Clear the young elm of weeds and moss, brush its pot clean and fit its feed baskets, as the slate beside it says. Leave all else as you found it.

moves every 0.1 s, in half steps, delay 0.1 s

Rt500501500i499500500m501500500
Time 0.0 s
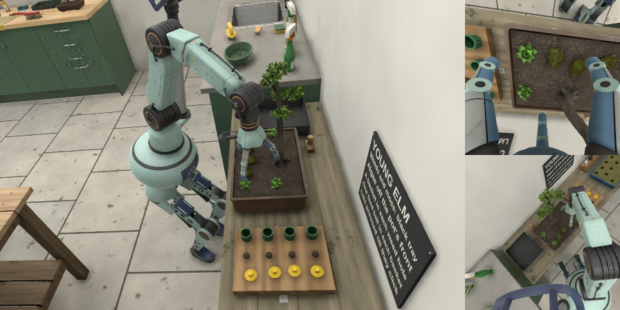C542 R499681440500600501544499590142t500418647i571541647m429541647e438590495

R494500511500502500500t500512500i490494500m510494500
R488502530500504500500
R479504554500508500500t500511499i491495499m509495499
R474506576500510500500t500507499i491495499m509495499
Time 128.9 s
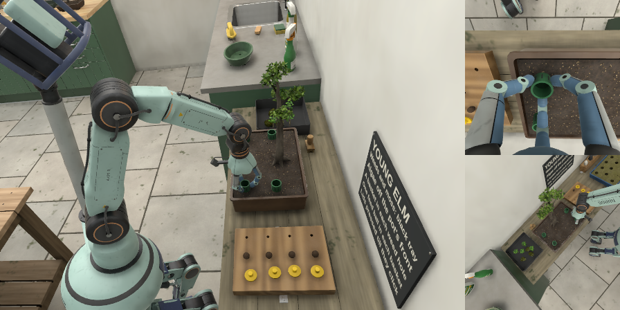C542 R489701431500600499554500584030t500476646i520512646m480511646e421591404

hold
Rt500506498i492496497m508495497
Rt500499500i499500500m501500500
Rt500498500i502501500m498501500
Rt500496500i504502500m497502500
Rt500496500m496502500
Ri503502500m497502500
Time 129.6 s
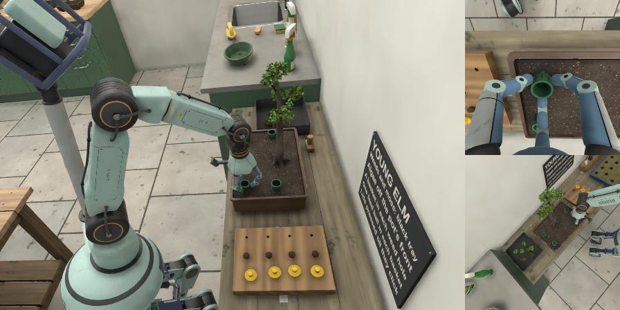C542 R489701431500600499554500584038t500472647i523513646m477513646e421591404

Ri502501500m497502500
Rt500499500i502501500
R500490500
R500470500m499501500
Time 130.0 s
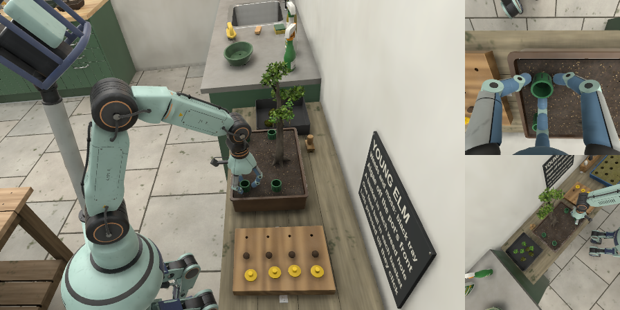C542 R489700431500600499554500584043t500470647i525515646m474515646e421590403

R506456493t500502500i498499500m502499500
R514456482t500506498i493496498m507496498
R529470467t500505500i496498500m504498500
R543492451t500504499i496497499m504497499
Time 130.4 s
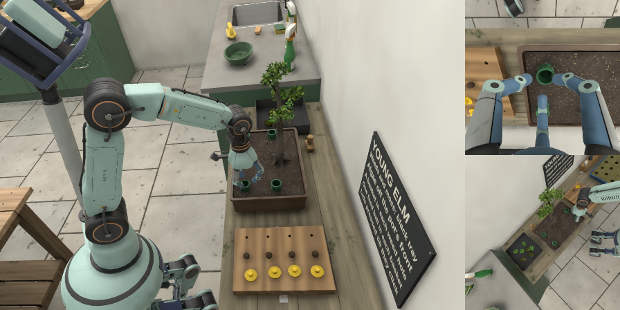C542 R492691427500600499554500584034t500474646i521512645m479512645e419589402

R556508436t500501501i500500501m500500501
R567516422t500503499i495497499m505497499
R574520412t500499501i501501501m499501501
R576520412
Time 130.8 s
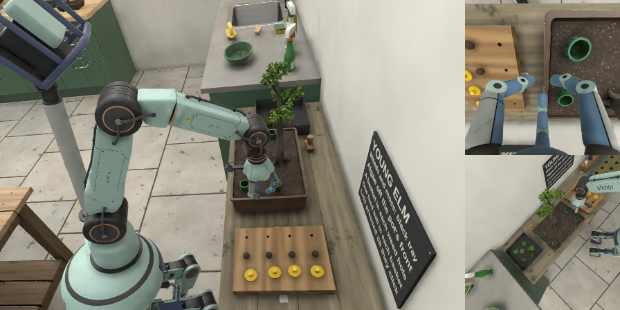C542 R506694411500600500554500584029t500477646i519511646m481511646e428593400

R576520412
R576522412
R577522409
R576520412
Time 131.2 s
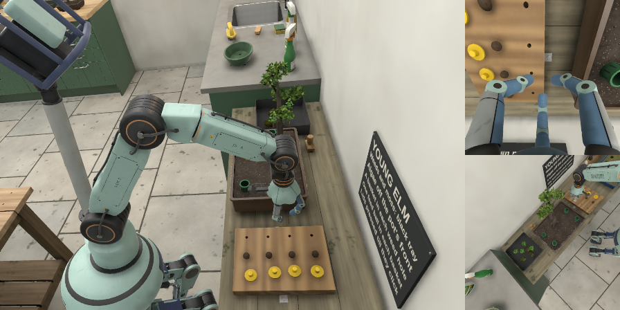C542 R523699391500600500554500584034t500475647i521513646m478513647e443602394

R573520415
R566518423
R553516438
R539512455
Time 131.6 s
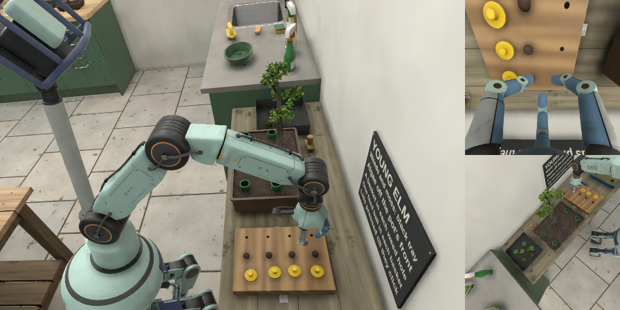C542 R537702374500600500554500584034t500475647i521513646m478513647e455613386

R524506471
R510502489
hold
hold
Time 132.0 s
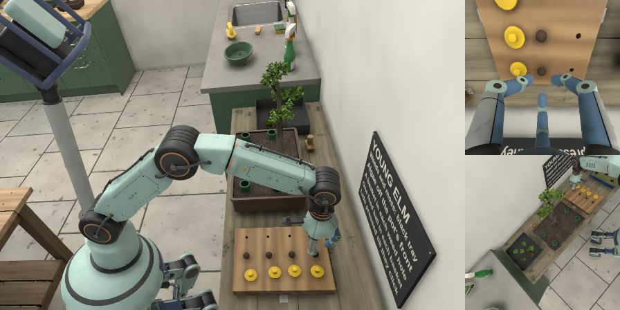C542 R540703370501600500554500584034t500475647i521513646m478513647e458616384

hold
hold
R497516499
R495532498
R495540498501500502500
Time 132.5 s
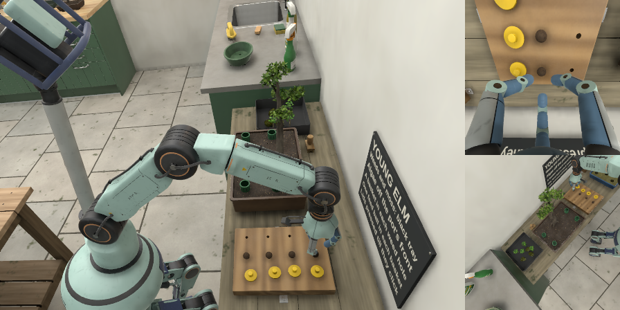C542 R539706370501600500554500584034t500475647i521513646m478513647e458616384

R496540500
R500536500
R500528500
R500516500
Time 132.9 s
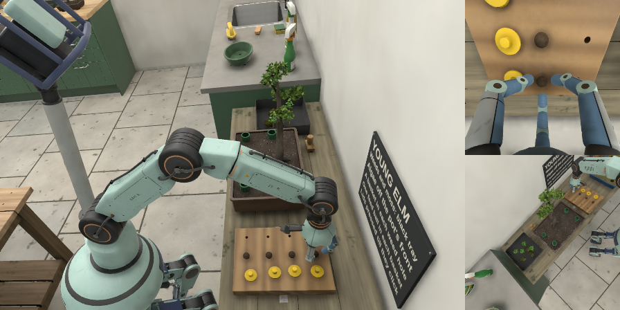C542 R539714370500600500554500584034t500475647i521513646m478513647e460619384

hold
hold
Rt500506500i495497500m505497500
Rt500503500i499499500m502499500
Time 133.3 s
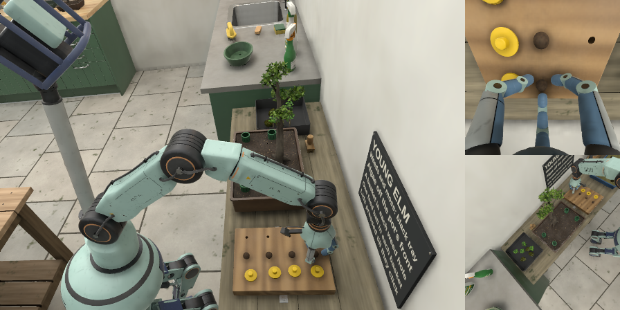C542 R539715370500600500554500584033t500476647i521512647m479512647e460619384

Rt500505498i494496498m506496498
Rt500505500i496497500m504497500
hold
Ri497499501m503499501
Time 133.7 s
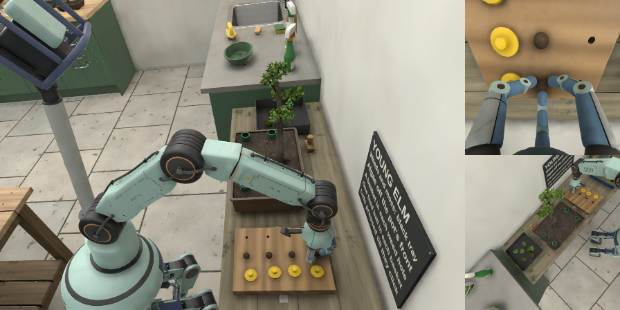C542 R539715370500600500554500584020t500482647i516509646m484509646e460619384

Rt500501500i498499500
Rt500504498i496498498m504498498
Rt500508496i492495495m509495495
Rt500510495i489494493m511493493
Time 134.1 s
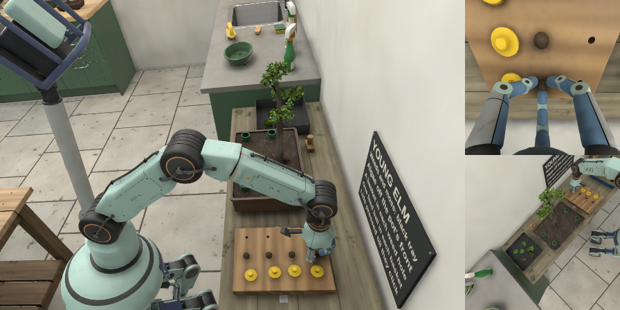C542 R539715370500600500554500584017t500483646i514508646m486508646e460619384

Rt500509496i490494494
hold
Ri491495495
hold
hold
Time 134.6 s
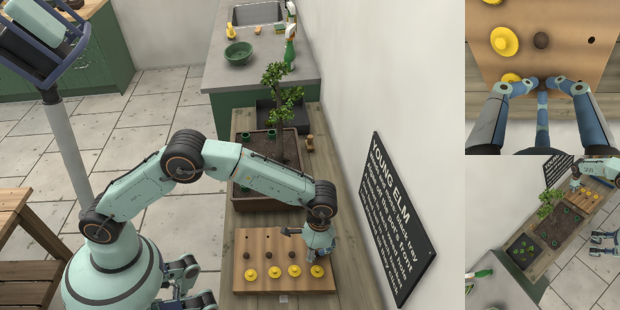C542 R539715370500600500554500584015t500484646i513508645m487508646e460619384

R500478500
R498454501
R498432501
R494420507
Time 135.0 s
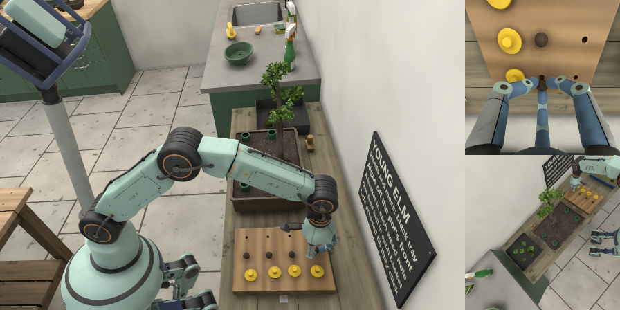C542 R539706370500600500554500584015t500484646i513508645m487508646e458616384

R484428523
R469448543
R452464567
R438474584
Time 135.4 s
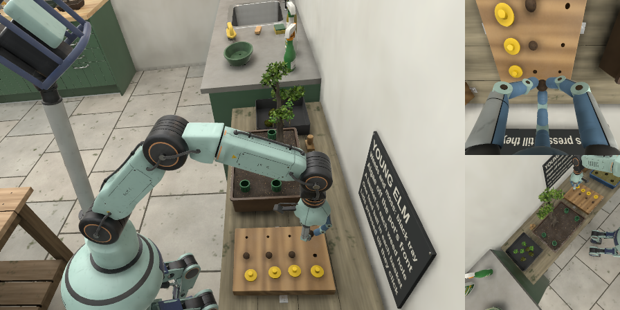C542 R532694379500600500554500584015t500484646i513508645m487508646e449607389

R429478597
R427480598500500500500
R426482601502500499500
R426486601502500499500
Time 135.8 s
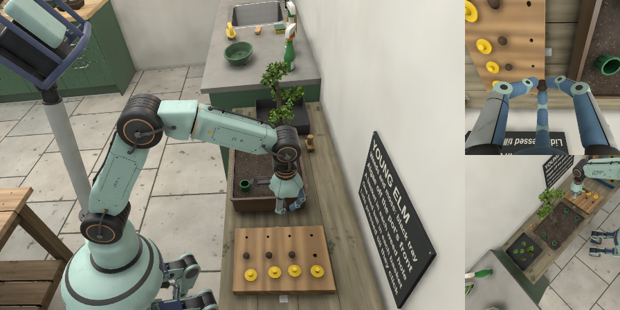C542 R517689401501600500554500584015t500484646i513508645m487508646e434596397

R425492604501500497500
R427496603501500497500
R429500599501500497500
R430500606502500495500
